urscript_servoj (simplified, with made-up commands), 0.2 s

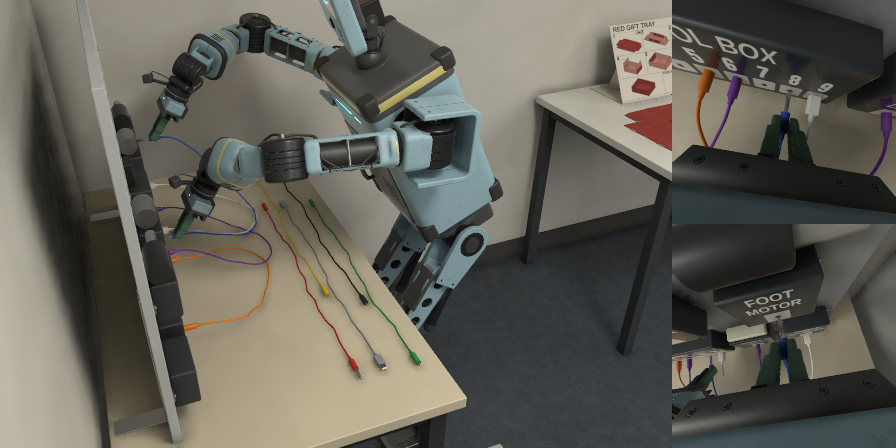R joints 138 54 -110 103 -106 62 -125, 617 -303 253, 59 0 -81, 0 -100 0, 11. L joints 117 -2 -115 75 -119 63 -89, 615 -54 83, 58 0 -82, 0 -100 0, 12. Torso joints 428. Base. Camera 720 1458 1007, -28 -80 -53, -94 35 -3
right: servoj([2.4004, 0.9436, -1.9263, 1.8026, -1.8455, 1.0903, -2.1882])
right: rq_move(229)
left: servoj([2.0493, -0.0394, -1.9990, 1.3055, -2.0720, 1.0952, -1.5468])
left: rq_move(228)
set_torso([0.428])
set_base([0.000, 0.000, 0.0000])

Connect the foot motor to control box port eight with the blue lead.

right: servoj([2.4242, 0.9265, -1.9581, 1.7791, -1.8275, 1.0693, -2.1966])
right: rq_move(255)
left: servoj([2.0495, -0.0413, -1.9961, 1.2855, -2.0652, 1.0890, -1.5646])
left: rq_move(254)
set_torso([0.427])
